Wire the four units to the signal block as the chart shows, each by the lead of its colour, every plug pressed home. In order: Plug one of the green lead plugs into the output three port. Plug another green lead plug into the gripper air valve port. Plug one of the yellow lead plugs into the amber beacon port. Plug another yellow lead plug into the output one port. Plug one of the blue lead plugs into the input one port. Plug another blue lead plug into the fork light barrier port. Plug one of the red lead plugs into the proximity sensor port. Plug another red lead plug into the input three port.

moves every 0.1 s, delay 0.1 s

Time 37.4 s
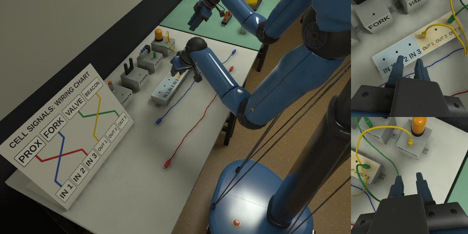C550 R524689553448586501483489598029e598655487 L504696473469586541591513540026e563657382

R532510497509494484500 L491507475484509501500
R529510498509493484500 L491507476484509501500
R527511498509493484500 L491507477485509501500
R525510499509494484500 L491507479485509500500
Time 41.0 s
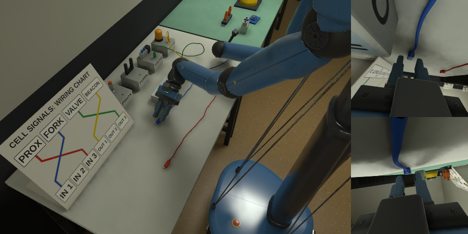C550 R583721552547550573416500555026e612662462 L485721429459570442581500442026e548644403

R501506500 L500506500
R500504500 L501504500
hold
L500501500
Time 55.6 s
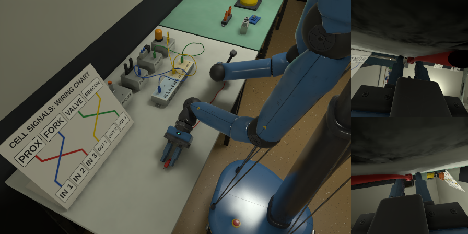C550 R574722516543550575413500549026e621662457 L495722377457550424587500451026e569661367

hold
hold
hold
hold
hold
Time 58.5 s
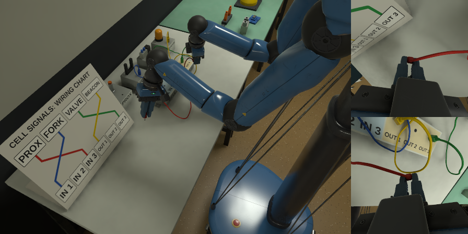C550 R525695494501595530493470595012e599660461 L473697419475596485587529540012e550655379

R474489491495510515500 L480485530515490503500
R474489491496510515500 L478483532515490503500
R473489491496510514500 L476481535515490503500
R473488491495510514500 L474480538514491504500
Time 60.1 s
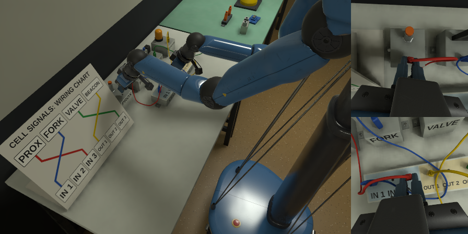C550 R497707485455587522544500590012e602661460 L447702455460587529559500581012e534644390

R500500500
hold
R500500500 L501500500
R501503500 L501504500
R501506501 L500507500
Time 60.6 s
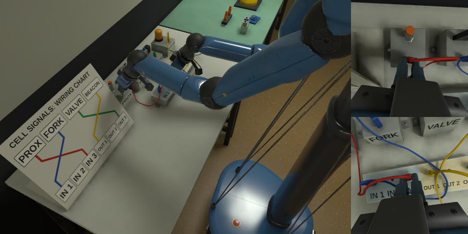C550 R497708485455587522544500590012e602661460 L447703455460587529559500581012e534644390

R500508501 L500508500
R500507500 L500507500
R500507500 L500507499
R501508500 L500508500
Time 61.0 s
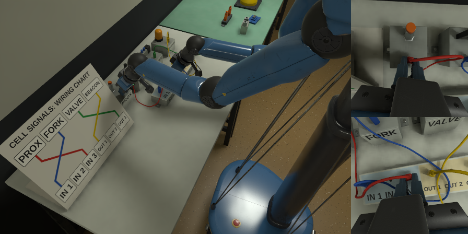C550 R497710485455587522544500590012e602661460 L447705455460587529559500581012e534644390

R500510500500500500500 L500510500500500500500
R500512501 L500513500
R500513501 L500514500
R500514501 L500515500
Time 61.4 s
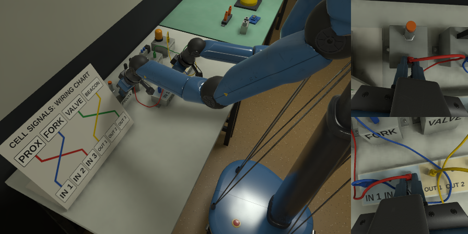C550 R497712485453585522544501590012e603660460 L447706455458585530559500581012e534644390

R500513501 L500514500
hold
hold
R500505500 L500506500
R500500500 L501500500
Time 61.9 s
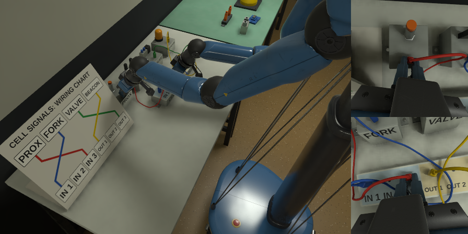C550 R497713485454586522544500590012e603661460 L447707455458586530559500581012e534644390

R501498500 L501498500
hold
R501498500 L501497500
hold
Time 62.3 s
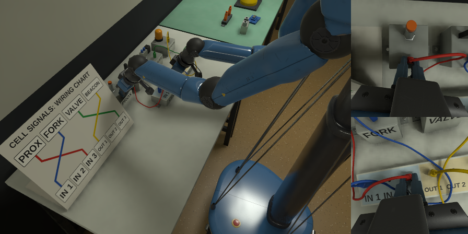C550 R497713485455587521544500590012e603661460 L447707455460587529559500581012e534644390

hold
L501499500
hold
hold
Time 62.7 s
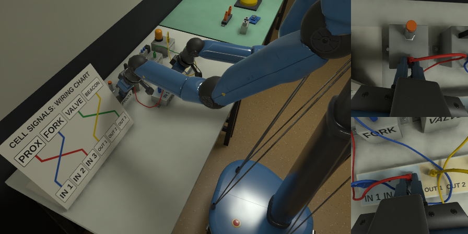C550 R497713485455587521544500590012e603661460 L447707455460587529559500581012e534644390

hold
hold
hold
R501498500
hold
R501498500500500500514 L501499500500500500514
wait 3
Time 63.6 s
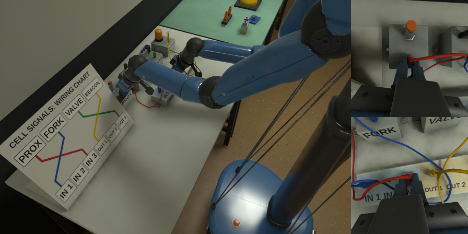C550 R497712485455587521544501590021e603661460 L447707455460587529559500581019e534644391

R502499499 L501499499
R504493498 L504492497
R507485496 L507484494
R511477494 L510476492
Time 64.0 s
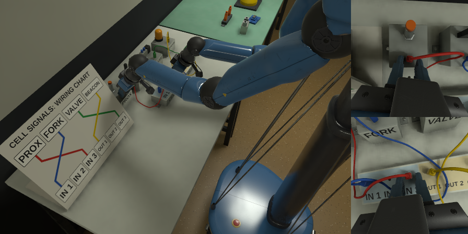C550 R498711485455587521544500590026e604661460 L448706455460587529559500581026e535645390

R514470494 L513469491500500500503
R513466494 L516462490
R512464494500500500510 L519459489500500500513
R512464494 L525462486
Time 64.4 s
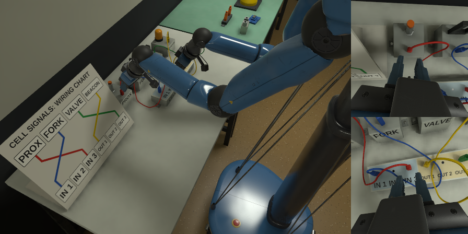C550 R503699482455587521544500590026e608661459 L453692451459586529559500581026e541649386

R513465494500501500522 L531468483500500500511
R513465493 L534473482
R514465493500500500508 L534476483500500500507
R514468494 L529480485
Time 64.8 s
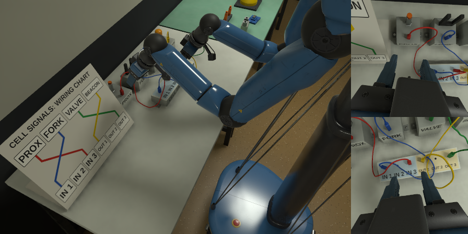C550 R510681479455586522544501590054e610662459 L468676443459586530559500581056e552656379

R511474495500500500504 L523484488499500499503
R507481496 L516489492
R505487498 L510493495
R502494499 L505497498
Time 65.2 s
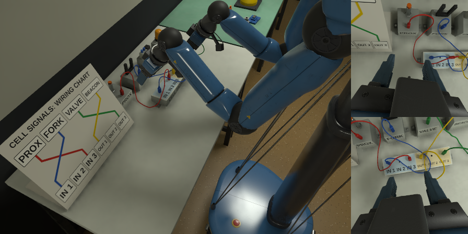C550 R514670477454586522544501590060e609661458 L477670438459586529559500581060e555657376

L502499500500500500500
L500500500
R501500500
hold
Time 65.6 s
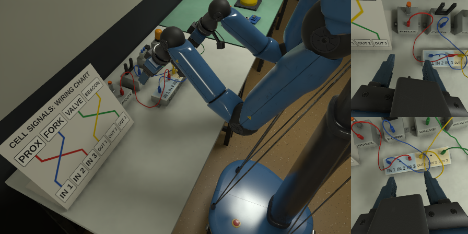C550 R515669477455586522544501590060e609661458 L478669438459587529559500581060e556657376

hold
hold
hold
hold
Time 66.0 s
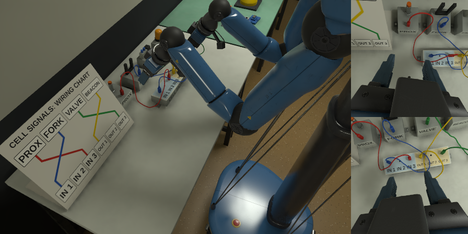C550 R515669477455586522544501590060e609661458 L478669438459587529559500581060e556657376

hold
hold
hold
hold
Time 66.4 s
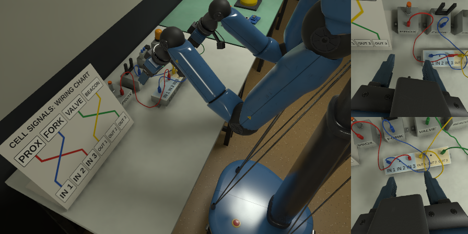C550 R515669477455586522544501590060e609661458 L478670438459587529559500581060e556657376

done
